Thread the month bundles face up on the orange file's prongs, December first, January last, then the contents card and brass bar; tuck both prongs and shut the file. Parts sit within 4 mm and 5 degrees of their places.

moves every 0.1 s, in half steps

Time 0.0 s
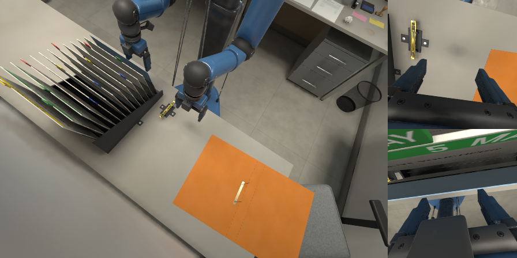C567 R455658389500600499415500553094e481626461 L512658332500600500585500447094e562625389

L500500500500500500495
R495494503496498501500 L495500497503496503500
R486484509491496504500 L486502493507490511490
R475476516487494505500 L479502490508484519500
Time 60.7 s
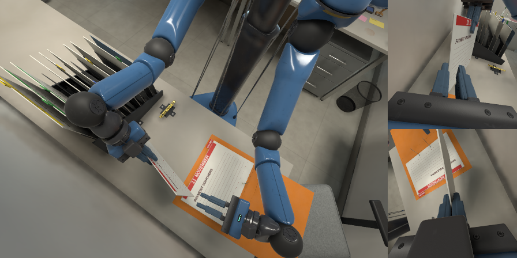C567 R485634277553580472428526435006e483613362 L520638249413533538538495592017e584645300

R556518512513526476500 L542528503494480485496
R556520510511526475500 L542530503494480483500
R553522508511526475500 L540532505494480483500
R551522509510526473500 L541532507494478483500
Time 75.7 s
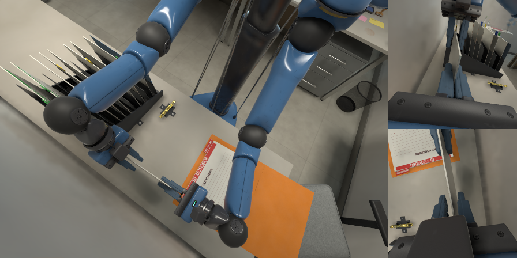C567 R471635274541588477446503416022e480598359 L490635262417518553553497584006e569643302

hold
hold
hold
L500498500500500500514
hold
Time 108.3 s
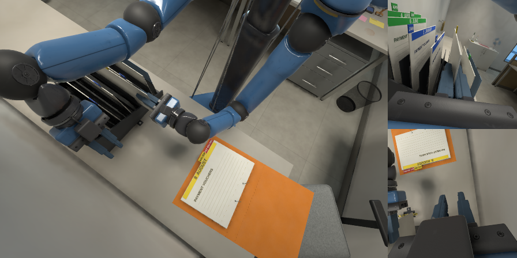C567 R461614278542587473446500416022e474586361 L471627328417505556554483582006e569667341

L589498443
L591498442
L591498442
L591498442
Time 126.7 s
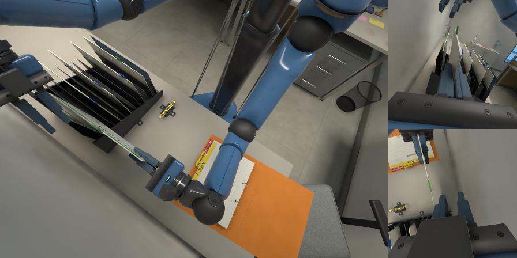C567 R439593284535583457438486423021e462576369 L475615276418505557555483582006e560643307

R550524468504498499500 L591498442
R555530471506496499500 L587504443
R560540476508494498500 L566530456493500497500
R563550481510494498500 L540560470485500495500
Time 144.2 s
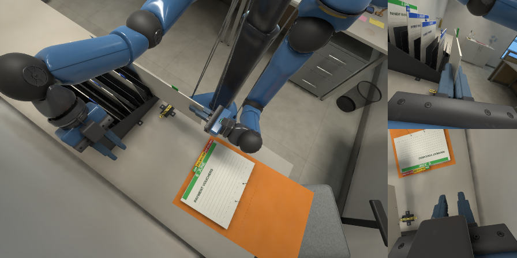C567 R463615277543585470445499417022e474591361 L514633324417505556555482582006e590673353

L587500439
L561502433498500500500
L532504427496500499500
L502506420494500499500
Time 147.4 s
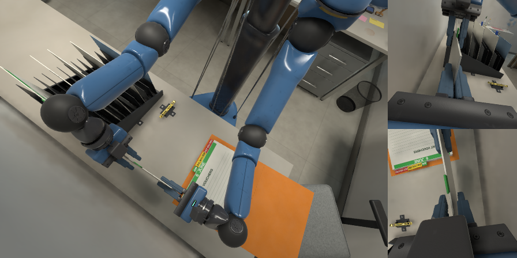C567 R469634274541588476446502416014e479598359 L490635262417518553553498585006e569643302

hold
hold
hold
L500498500500500500514
hold
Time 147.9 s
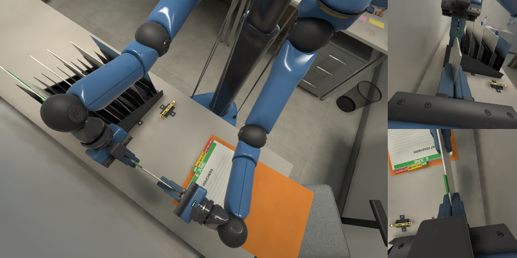C567 R469634274541588476446502416006e479598359 L490635262417518553554498584006e569643302

hold
hold
hold
L500500502
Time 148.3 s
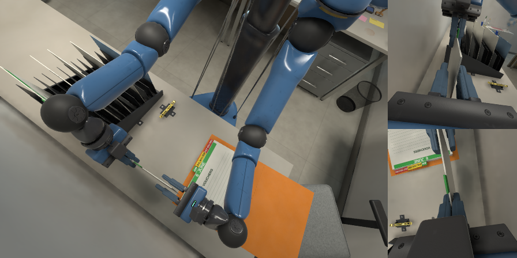C567 R469635275541588477446502416006e479598359 L489635262417518553554498584020e569643302

L504500499
R500496502 L518496490
R500494502 L536490477
R500486500 L556486467
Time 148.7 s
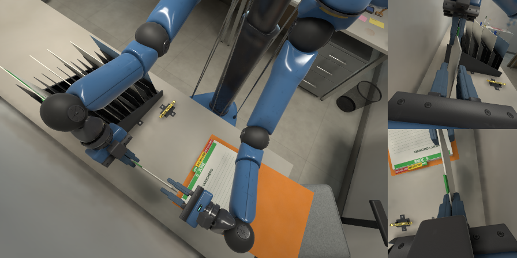C567 R469634275541588477446502416006e479598359 L495634258417518553554498584020e571642301

R500480500 L571486459
R511484504503508495500 L572490463499498496500
R524492507506516488500 L564500473498494492500
R535502508508520482500 L555506481496488491500
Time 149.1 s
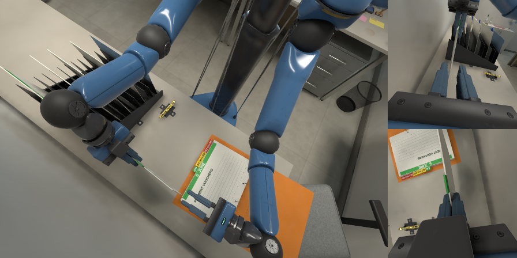C567 R473631275544586475440508420006e480600359 L510633250416522550550497586020e577639296

R543506509510524479500 L551512488495486489497
R551512509512526479500 L548518493497484486500
R555516508511528477500 L545524498497484486500
R557520507511528477500 L543526500494482485500
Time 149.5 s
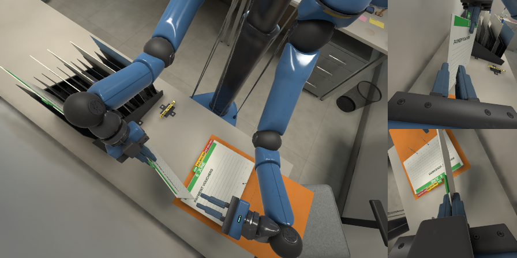C567 R484635277553580472428525436006e483613361 L520638249413532538539495592017e584645300

R558520509511528477500 L542528503494480483496
R556520510511526475500 L542530505496480482500
R555522508511526475500 L540532505496480484500
R553522508511526475500 L542532505494480483500
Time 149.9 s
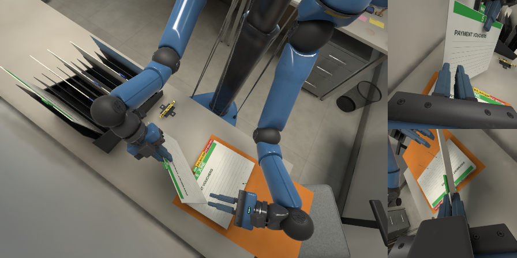C567 R496640278560572466422543454006e488626366 L529645249413544523523495597013e588652307

R549520509510526473500 L543532507494480483500
R543518509510524471500 L545532506494478483500
R537516510508524472500 L545534506494478483500
R533514509508524473500 L545534506494478483500
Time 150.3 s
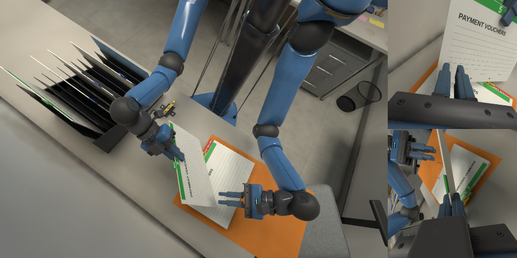C567 R505644280567561458426562472006e492638372 L539652250417556506506498600013e592659315

R531516509508524472500 L546532506494478483500
R532516507505524470500 L548532503496478482500
R530518505505524470500 L548532503496480481500
R530520503506522472500 L550530503496480481500
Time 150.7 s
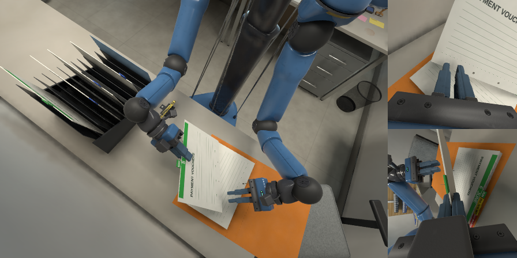C567 R512648281571548448438578488006e496648380 L550659251426567490489503599013e594663322

R529524502504524472500 L552528502494480483500
R529524502503524470500 L552528502494480483500
R527524502503524470500 L551526501496480481500
R527524500504524472500 L551524499496480481500
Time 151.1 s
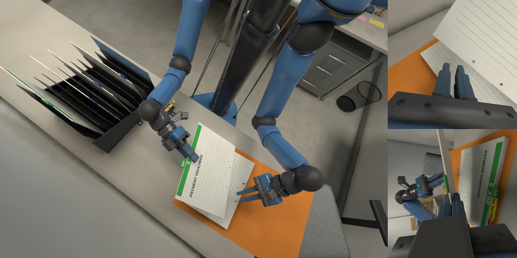C567 R519653281569534436456590500006e501657390 L561665251439576477475509596013e596667329

R526526498503524470500 L551524499496480482500
R526526496502522471500 L549522497496482484500
R525526494502522473500 L547520498498484484500
R523524493502520475500 L540518497498484484500
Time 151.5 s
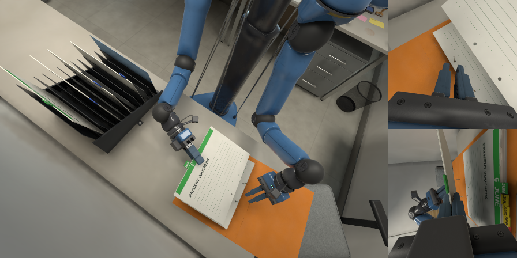C567 R524659279562521425477597508006e507663398 L572670250452582468463515592013e597668334

R523524493501514477500 L536516496497486486500
R522524491498508484500 L530512495497490488500
R522524489496502491500 L524510497498492490500
R513514493497500495500
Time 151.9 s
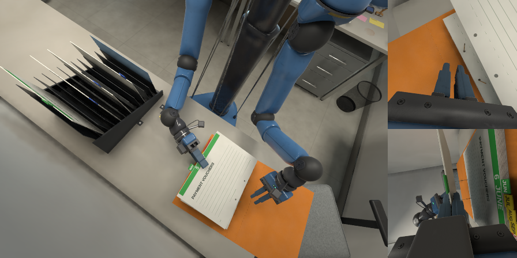C567 R529665277560514422487599507006e510665401 L578673249461584463458520589013e597669336

L502500500500498498500
L500498500
hold
R502500500 L500500502
R511498495498496498500
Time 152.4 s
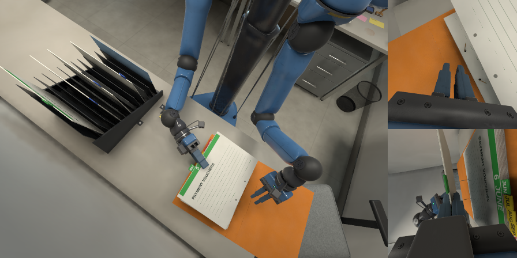C567 R529665277560513421488599507006e510665401 L578673249462584462458520588013e597669336

R522498491497492497500
R520500489
R513502493
R506506499
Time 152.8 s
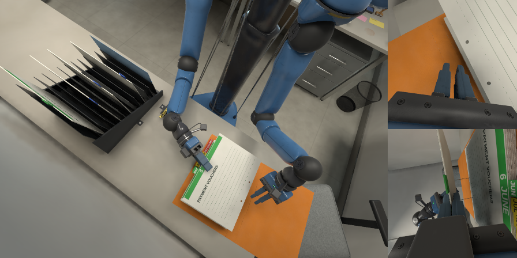C567 R533665275563512424489599506006e510664398 L578673249462584462458520588013e597669336

R502512500
R500522500
R500532500
R500542502
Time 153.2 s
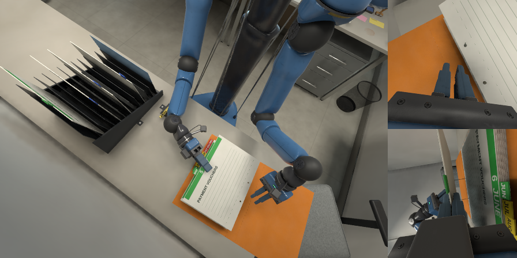C567 R533670275563512423489599506006e511664398 L578673249462584462458520588013e597669336

R500544502500500500500
R500538500
R500526500500500502500
R500512500
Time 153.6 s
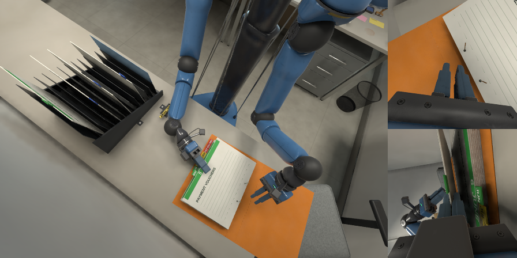C567 R533678275563512424488599506006e511663398 L578673249462584462458520588013e597669336

hold
hold
R500498502500500500516
hold
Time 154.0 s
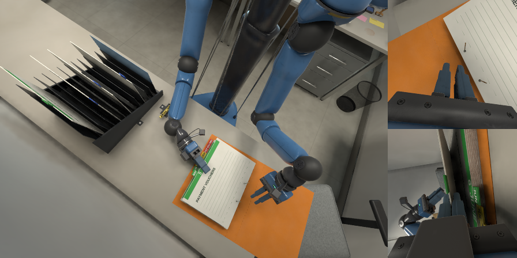C567 R533679275563513424487599507006e511663398 L578673249462584462458520588013e597669336

hold
hold
hold
hold
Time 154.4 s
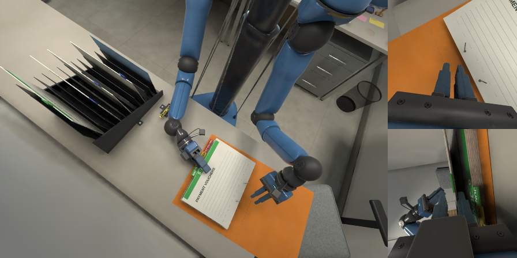C567 R533679275563513424488599507022e511663398 L578673249462584462458520588013e597669336

R500500500500500502500
R498502500507500513500
R497502503514500526500 L498498500500500502500
R491502506517500531500 L485494506501504504500
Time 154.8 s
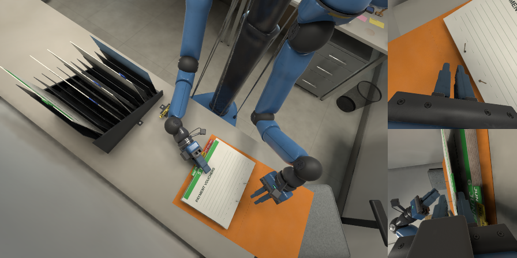C567 R533679275561526425475596514022e511663398 L577673249461584463458520589013e597669336

R478502513517500529500 L469490509502508508500
R447502529510500516500 L454488513502510510500
R420500543503500505500 L444484515505512513500
R419488541497496507500 L433480520506516515500
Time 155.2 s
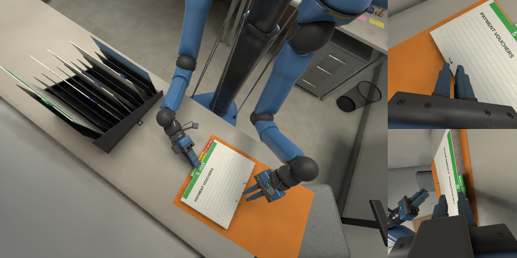C567 R520679282557538427465592519022e508665401 L566670252451581469464514592013e596669335

R437474529494492512500 L425478521504518518500
R457464518491488516500 L419478523504520519500
R469456509490486519500 L415478524507522521500
R477448499489484523500 L411476524507524523500
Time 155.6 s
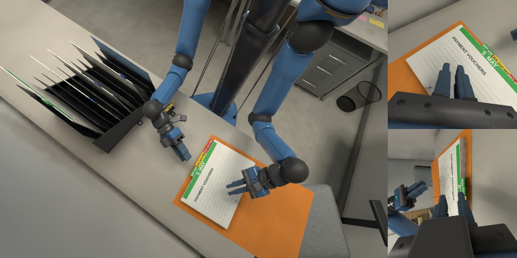C567 R511671286559540430452587510022e504664401 L548665258436574481478505597013e593668333

R482442494487482525500 L407474525505524523500
R488436491485480526500 L404472528505524523500
R491434490486480528500 L400470529506524525500
R493430487486480528500 L400470529506524527500
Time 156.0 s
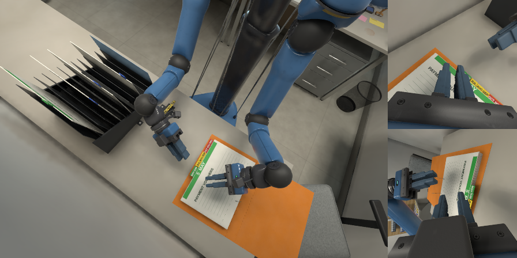C567 R508657284560546434434575493022e500659393 L527659264421562498496498600013e589667331

R494428485486480528500 L400470531506524525500
R493428485484478528500 L398466531508524525500
R491426486484478528500 L398466530508524525500
R486426485485480526500 L398464530508524525500
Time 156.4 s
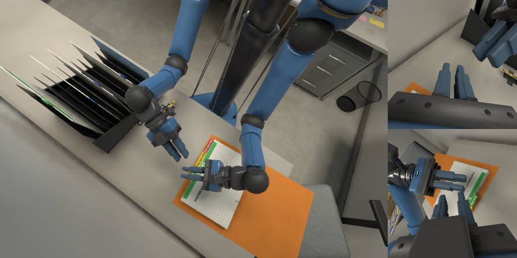C567 R506641281559552438422557474022e497651383 L504652271413546517515493599013e582665327

R487428487485480526500 L400464529507522523500
R483428489484478528500 L402464529507520521500
R477428491484478528500 L402462529509520521500
R470430493484480528500 L402460529511520520500
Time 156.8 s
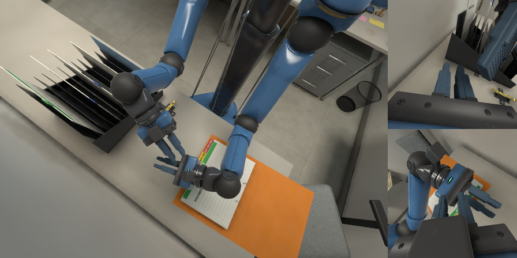C567 R501625278557557441418536455022e492640374 L482644278411530534532490594013e572660322

R464434494484482528500 L404460528510518518500
R456436498483482526500 L408462527509516514500
R451438503482480527500 L412462526509514514500
R448440506482480527500 L418464525509512512500
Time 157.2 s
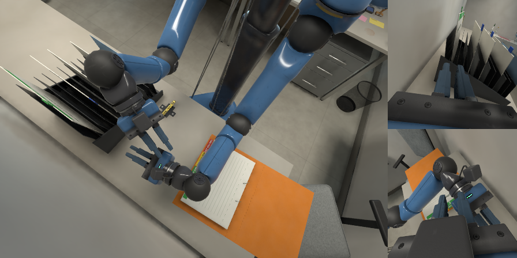C567 R491611278553562442421512440022e486628368 L462636285413517547545487588013e561652318

R444442507482482527500 L421466524510512510500
R443446509481482525500 L426470525510510510500
R443450511481482525500 L432474526508508508500
R445454511483484522500 L438480526508508506500
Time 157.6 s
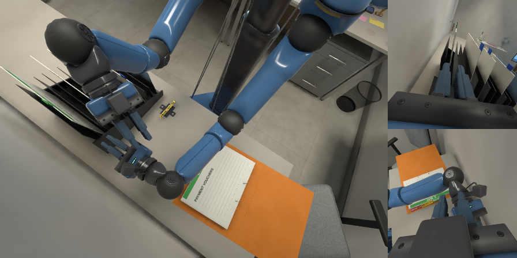C567 R479600280549563440430488430022e479619366 L446629291417507555553484583013e550644315

R449458512484486520500 L442484526505506505500
R457464510488488517500 L450492526
R469472507489490515500 L460498523
R483486506 L477500516
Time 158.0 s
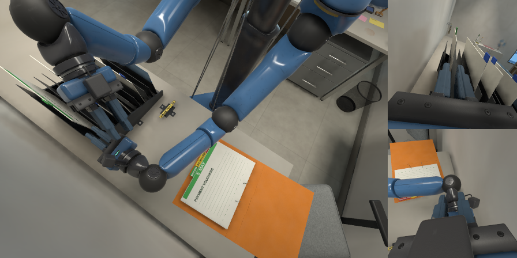C567 R470593282547564439439473426022e473612366 L436628296418505557555483582013e543639316

L493500506
R502498500
hold
hold
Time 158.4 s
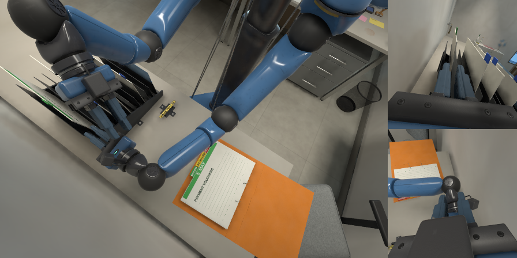C567 R470593282546564439439473426022e473612367 L436628296418505556555483582013e543639317

hold
L482500512
L465502525
L448502534502500500500
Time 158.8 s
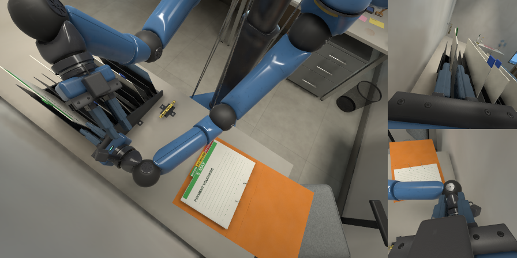C567 R470593282546564439439473426022e473612367 L431629300418505556555483582013e541637317

L441502540
L449502536
L461502527
L478500513
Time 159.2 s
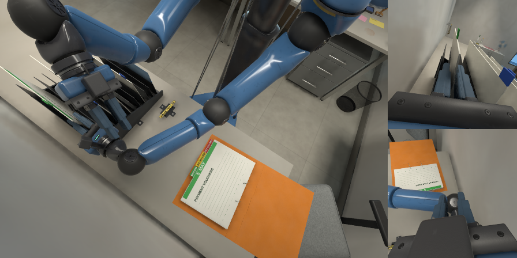C567 R470593283546564439439473426022e473612367 L421629307418505557555482582013e534633320

L495498503
hold
L502500500500500500487
hold
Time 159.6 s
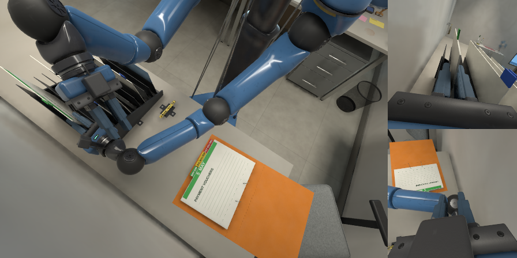C567 R470593282546564439439473426022e473612367 L421629307418505556555482582013e534632320

L500498502
hold
hold
hold
L500498500
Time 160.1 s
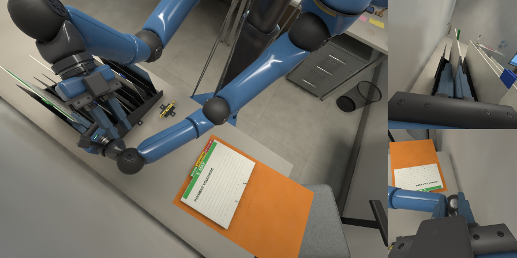C567 R470593282546564439439473426022e473612367 L420629307418505557555482582007e534632321

L500482498
L497460497
L497434495
L497424495
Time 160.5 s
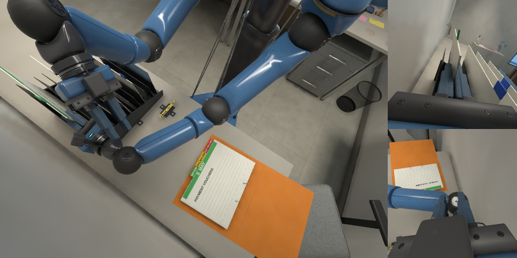C567 R470593282547564439439473426022e473612367 L420621306418506557555482582006e532630320

L499438496
L500462498
R500500500 L500484498500500502500
hold
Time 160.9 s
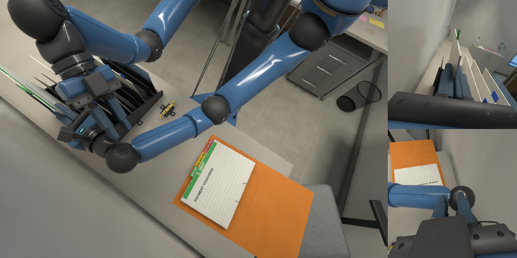C567 R470593282546564439439473426022e473612367 L419612306418505556555482582006e531627318

hold
hold
L526498486
L553498469500500502500
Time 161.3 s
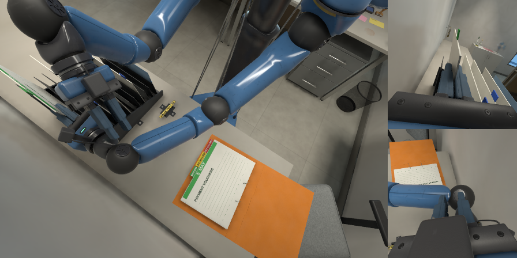C567 R470593282547564439439473426022e473612367 L421612305418506556555482582006e532628318

L575498452
L588498445
L593498442
L591498442
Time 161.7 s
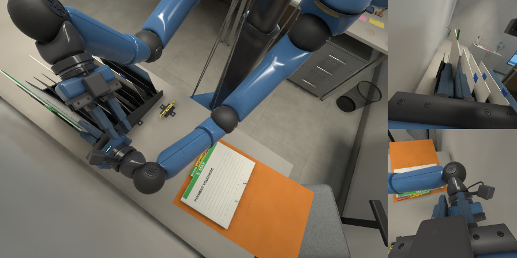C567 R470593282547564439439473426022e473612367 L439612292417505556555483582006e542634313

L591498442
L591498442
L591498442
L591498442
